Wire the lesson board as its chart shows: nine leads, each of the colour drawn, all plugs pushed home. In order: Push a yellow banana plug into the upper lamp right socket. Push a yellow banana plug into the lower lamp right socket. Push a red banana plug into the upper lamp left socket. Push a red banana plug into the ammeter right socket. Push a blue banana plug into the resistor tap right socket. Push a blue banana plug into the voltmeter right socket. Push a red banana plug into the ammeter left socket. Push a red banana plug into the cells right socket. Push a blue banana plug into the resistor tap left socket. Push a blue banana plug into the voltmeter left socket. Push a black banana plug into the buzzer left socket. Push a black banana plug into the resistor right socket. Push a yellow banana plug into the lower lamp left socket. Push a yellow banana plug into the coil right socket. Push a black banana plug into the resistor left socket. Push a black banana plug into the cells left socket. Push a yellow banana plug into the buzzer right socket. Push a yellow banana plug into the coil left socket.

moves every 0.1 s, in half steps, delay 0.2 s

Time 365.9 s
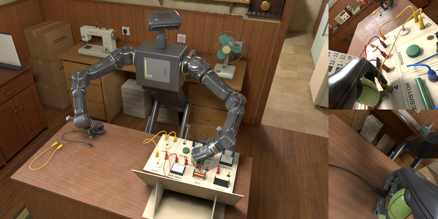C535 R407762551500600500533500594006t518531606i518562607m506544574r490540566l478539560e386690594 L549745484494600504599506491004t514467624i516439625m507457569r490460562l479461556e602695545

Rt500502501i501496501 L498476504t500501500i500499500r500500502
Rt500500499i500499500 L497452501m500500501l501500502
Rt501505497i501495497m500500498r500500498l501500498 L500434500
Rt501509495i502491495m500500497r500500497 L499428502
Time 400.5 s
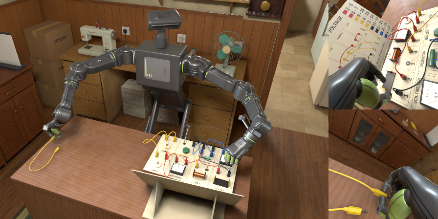C535 R355749532499600500413499550000t518535606i520556608m507544565r490540559l479540553e385675591 L586727470500600502591499542012t515472624i515434625m507456574r490459566l478461559e611681550

Rt501512494i502488493r499501499l500501499
L498496504
R507490503499492497500i501487492m500500499r500501498 L483496510498508495500
R518476504495478496500 L456494520496522489500
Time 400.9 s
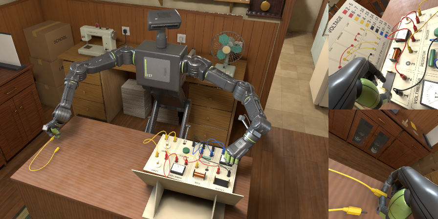C535 R355749531499600500413499550001t518535606i521556608m507545564r490542558l478542552e385675591 L586727470500600503591499542012t515472624i515434625m507456574r490459566l478461559e611681550

R531458505492464494500 L429492532494536484500
R541446505490452493500 L409488543491548481500
R549442504489442491500e468460564 L395488550490554478500
R553446503490438489500 L388490552488558477500
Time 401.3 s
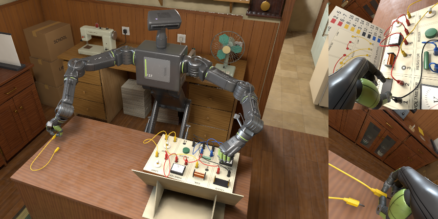C535 R361743532503600496405504531001t517535606i519556609m507545563r490542556l478542552e379669601 L575726475509600498597492523012t515472624i515434625m507456574r490459566l478461559e611681550

R556454502490436487500 L385490553486560477500e473496473
R554466502490436487500 L387490554484560478500
R554478502491436485500 L389488554482560481500
R554488502494436484500 L390490557480560485500
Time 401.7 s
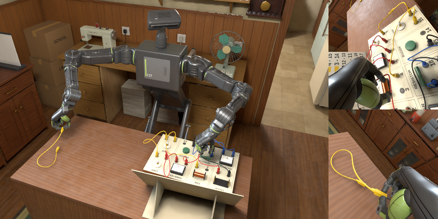C535 R373732532514599492402512484001t517535606i519556609m507545563r490542556l478542552e373664615 L551724485523595480595474481012t515472624i515434625m507456574r490459566l478461559e605680545

R555494500496436483500 L391492555477560488500
R556498501498436484500e496502520 L393492556474560489500e448500464
R555502500499436482500e499500508 L395492555474560491500e445498465
R555502498501436483500 L396492553474560495500e438504467
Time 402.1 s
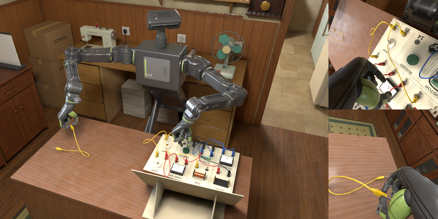C535 R386730532527596499424521439001t517535606i519556609m507545563r490542556l478542552e371665622 L526722496519587454573457448012t515472624i515434625m507456574r490459566l478461559e595681537

R557502499503438484500 L396492553474560500500e441502470
R558502497505436485500 L398492554473560501500e438504473
R558500497506436485500 L401492553473560506500e438506477
R561494496508436486500 L400492550474560509500
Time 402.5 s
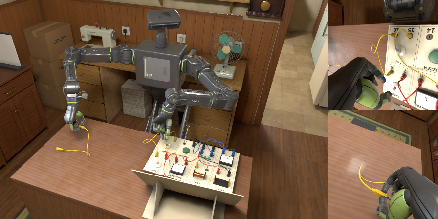C535 R398731532535592516464529412001t517535606i519556609m507545563r490542556l478542552e372666619 L502720507496575433543441431012t515472624i515434625m507456574r490459566l478461559e582682530

R560496498510438487500 L400494548474560510500
R555494498509444489500 L401494546476560516500
R546494498508452492500 L401494546479560519500
R535494500507464494500 L401492546480560520500
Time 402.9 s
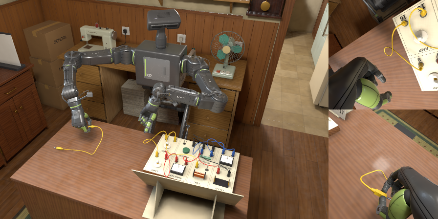C535 R411730532532587538511537408001t517535606i519556609m507545563r490542556l478542552e375669608 L478718517459559430514429432012t515472624i515434625m507456574r490459566l478461559e569684527

R522496501504478495500 L402494545480560522500
L400494544483560523500
R503498503t503512495i503486491r499501499l500500499 L404496541486556522500
L412504536487550520500
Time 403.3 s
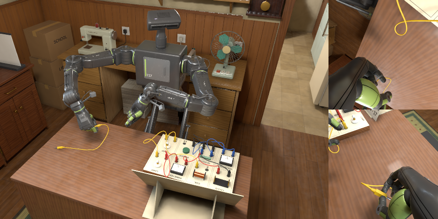C535 R417729532525584549534539415001t517535606i519556609m507545563r490542556l478542552e378670602 L454717528424540450496419441012t515472624i515434625m507456574r490459566l478461559e557688526

L432516527492534514500
L456526516497516507500
L479524508498504504500
L496510505
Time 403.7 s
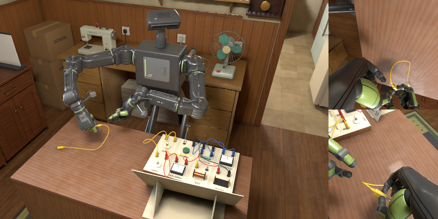C535 R417729532525584548534539414001t518534607i519555608m507545563r490543555l478542551e378670602 L435718536407527474489414450012t515472624i515434625m507456574r490459566l478461559e547693527

Rt501513493i503488492
L504498502
hold
hold
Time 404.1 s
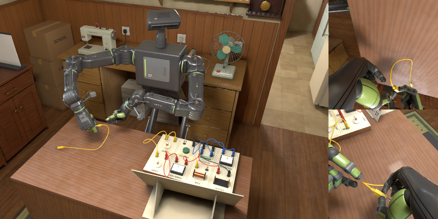C535 R417729532525584548533539414001t518534607i519555608m507545563r490543555l478542551e378670602 L433721536407526474490414451012t515472624i515434625m507456574r490459566l478461559e547694528

hold
R504498500 L504498500
hold
L504498500
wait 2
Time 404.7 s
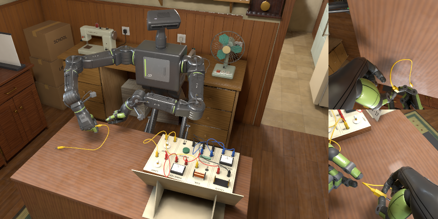C535 R417729532525584548533540414001t518534607i519555608m507545563r490543555l478542551e378670602 L433721536407526474489414451012t515472624i515434625m507456574r490459566l478461559e547694528

L492510499495506507500
L479522493489510515500
L464522489492508514500
L455514489495506507500
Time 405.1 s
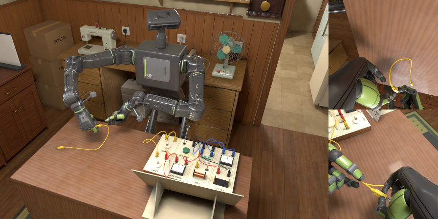C535 R417729532525584548533539414001t518534607i519555608m507545563r490543555l478542551e378670602 L431723535405520477492411454012t515472624i515434625m507456574r490459566l478461559e547697529

L459508493
L471504496499500502500
L487500499
hold
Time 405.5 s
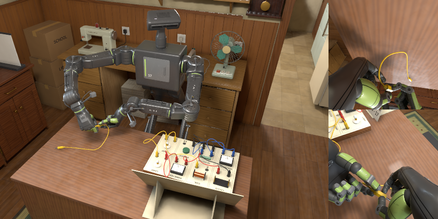C535 R417730532525584548533539414001t518534607i519555608m507545563r490543555l478542551e378670602 L422726533404517479494410456012t515472624i515434625m507456574r490459566l478461559e539698530

R504496502
Lt500495500i500503500
hold
Li500504500
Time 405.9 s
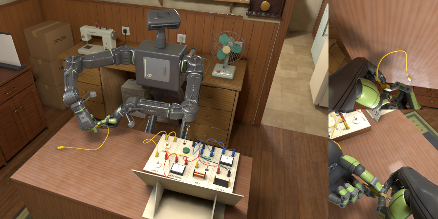C535 R417729532525584548533540414001t518534607i519555608m507545563r490543555l478542551e378670602 L421726533404516479494410456011t515471624i515435625m507456574r490459566l478461559e539698530

Lt500496500i500504500
Lt500496500
Lt500496500i500504500
Lt500501500i500504500
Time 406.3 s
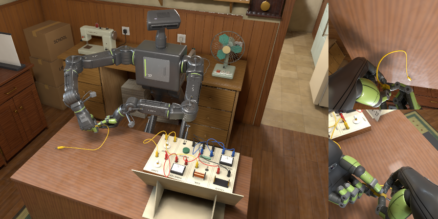C535 R417729532525584548533539414001t518534607i519555608m507545563r490543555l478542551e378670602 L421726533404517479494410456003t515466624i515439625m507456574r490459566l478461559e539698530

Li500502500
Lt500490497i501508497m500500499r500500499
Lt502481494i503515494m500500497r500500497l501500497
Lt503475491i504521491
Lm500500497r500500497
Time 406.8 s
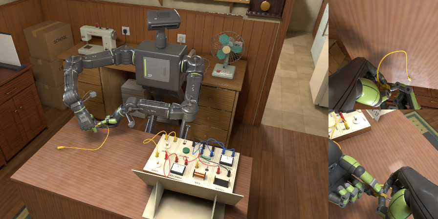C535 R417729532525584548533539414001t518534607i519555608m507545563r490543555l478542551e378670602 L421726533404517479494410456001t515465624i516442625m507456574r490459565l478461559e539698530

Lm500500497r500500497l501499497
Lm500500497
Lm500500497r500500497l500500498
Lm500500497r500499497l500500498
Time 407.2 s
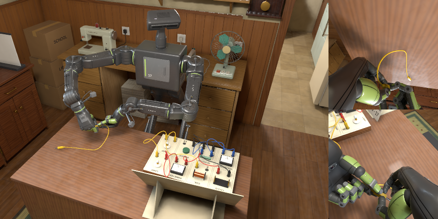C535 R417729532525584548533539414001t518534607i519555608m507545563r490543555l478542551e378670602 L421726533404517479494410456000t515463624i516442625m507456570r490459561l479460555e539698530

hold
Lm500500497r500499497l500499498
hold
Rt500510495i502490494 Lm500500497r500499498l500499499
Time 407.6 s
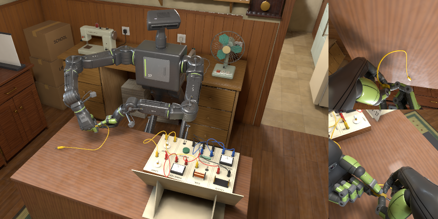C535 R417729532525584548533539414001t518534607i519555608m507545563r490543555l478542551e378670602 L421726533404517479494410456000t515463624i516442625m507456565r490458557l479460552e539698530

Rt500503498i501496498
Rt500499500i500501500
Rt500497500i499503500
Rt500495500i499505500
Rt500491500i499511499m500499505r500498504l501498504
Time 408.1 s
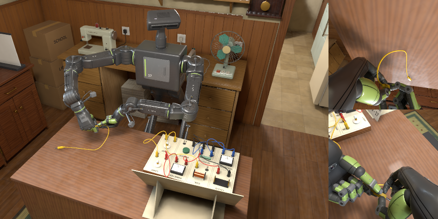C535 R417729532525584548533539414003t518532607i518557609m507545563r490543555l478542551e378670602 L421726533404517479494410456000t515463624i516442625m507456563r490458556l478459551e539698530

Rt499497499i499508499m500500506r500499503l500499503
Rm500500506r500498506l501498505
Rm499500506l500500503
Rl500500503
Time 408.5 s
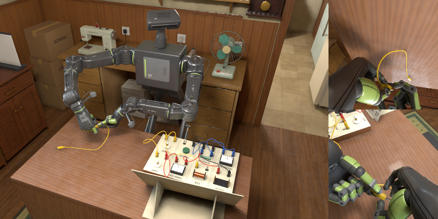C535 R417729532525584548533539414013t518527606i517566608m507544569r490541560l478540554e378670602 L421726533404517479494410456000t515463624i516442625m507456563r490458556l478459551e539698530

R500498500m500500503r500500502l500500502
R482492492r500500502
R459488484499500502500m500500501r500500502l501500501 L506496502
R436494481493500506500r500500502l501500501 L520494504501496498500
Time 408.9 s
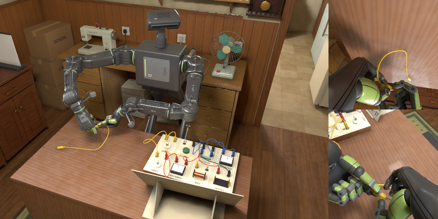C535 R415729531525584549533540414013t517528606i517567608m506544574r490540563l478540558e378670602 L421726533404517479494410456000t515463624i516442625m507456563r490458556l478459551e539698530

R420504483486502507500r500500502e495502507 L534490508503488493500
R405512487477504512500l500499501e486504522 L524488510508474486500
R397516490470504518500e482506536 L504490511511460479500
R391514494467504521500e482512540 L494490508516450472500
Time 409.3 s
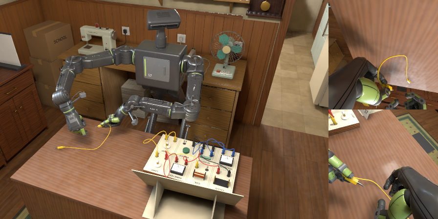C535 R398730526521590539530532410012t517528606i517567608m506544574r490540566l479539559e377671604 L426725534407523470494412453000t515463624i516442625m507456563r490458556l478459551e541697529

R389508493465506520500e483514539 L491488505518444469500
R397522492468506519500e488518528 L491488505521442472500
R406540492470504518500e493526521 L494488504525440474500e425452517
R422556494476504516500 L495490502527442477500e432434516
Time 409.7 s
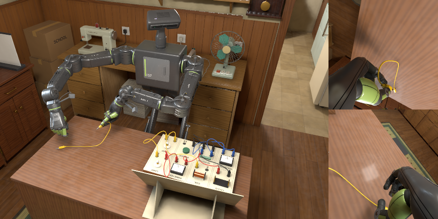C535 R372735524509598515523513404012t517528606i517567608m506544574r490540566l478539559e374673612 L425724534433546442498421439000t515463624i516442625m507456563r490458556l478459551e525691532

R439566495481504514500 L493488501528442480500e437424519
R466562498488502508500 L492490499531442483500e447440523
R491546500494500504500 L492488499533442488500e455454524
R502522501 L493488497534442493500e459474524
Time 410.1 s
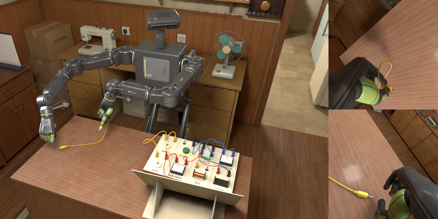C535 R358749522500600501520501402012t517528606i517567608m506544574r490540566l478539559e374681613 L424724534471569433516435426000t515463624i516442625m507456563r490458556l478459551e512677536

L495490496535442495500e467490521
L495492496535442500500e481488514
L495490496535442504500e491494507
L497492492534442508500e500510500
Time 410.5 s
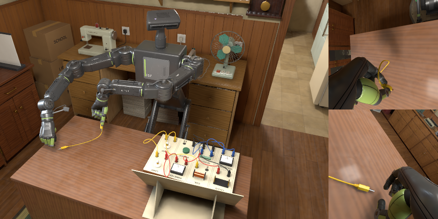C535 R358752522500600500520500402012t517528606i517567608m506544574r490540566l478539559e374683613 L423723533502586449548454425000t515463624i516442625m507456563r490458556l478459551e506672539

R504498502 L499494493532444512500e513508490
L499494493530444515500e525498483
L501492494530444517500
L502492494529446519500
